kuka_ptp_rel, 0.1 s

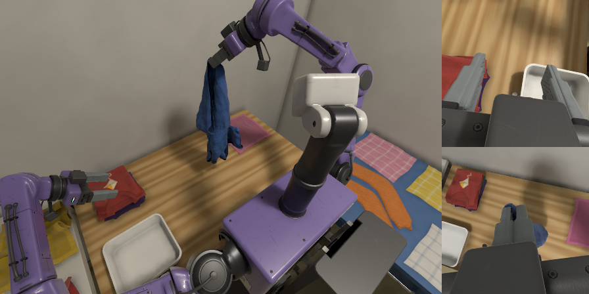R joints 156 29 81 82 -30 -98 64, 457 -55 579, 65 30 -70, 41 -91 0, 4. L joints 113 81 84 88 1 -116 -33, 464 362 284, 2 -76 -65, -100 -3 0, 69. Torso joints 642. Base. Camera -42 302 865, 54 -42 -73, -60 -80 1

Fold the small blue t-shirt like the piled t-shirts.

R: PTP_REL {A1 0.17, A2 0.35, A3 0.32, A4 -0.38, A5 -0.92, A6 0.97, A7 -0.89}
R: GRIP(2.3)
L: PTP_REL {A1 -0.12, A2 -0.36, A3 -0.03, A4 -0.34, A5 0.30, A6 0.01, A7 -0.53}
